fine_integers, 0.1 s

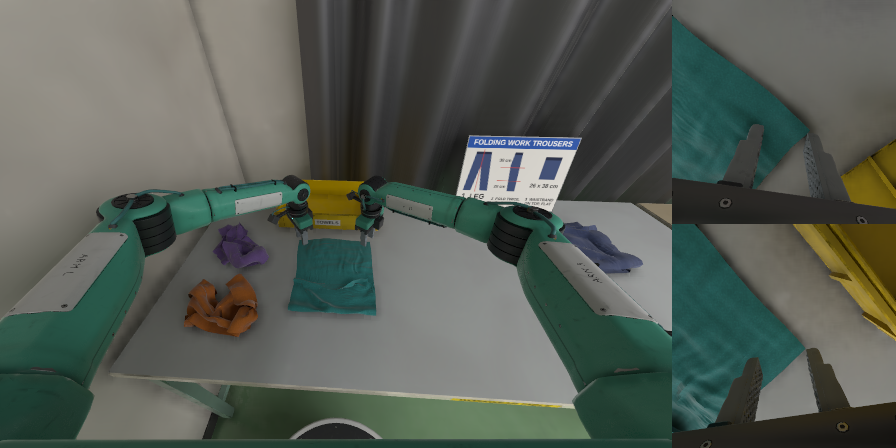R 715 -115 39, -1 -1 -100, 80 -60 0, 41. L 718 123 41, 0 0 -100, 84 55 0, 37. Base. Head 0 42. Camera 141 0 632, 74 0 -67, 0 -100 0
71483,-11460,3892,28090,14001,-131,4051,71800,12333,4063,-14920,-27639,-15,3693,0,0,0,-12,7330

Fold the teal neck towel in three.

71801,-11445,2480,28846,12390,-150,3751,72219,12339,2647,-13201,-28489,-5,3698,5,12,1,-15,7330
